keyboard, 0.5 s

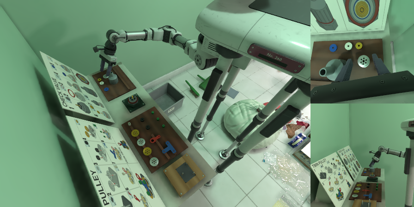R -328 698 772, -36 85 -39, -72 1 70, 55. Base. Camera 744, -1 80 60, 100 1 0

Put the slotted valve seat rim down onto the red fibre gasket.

> a3 f21 s2 x7
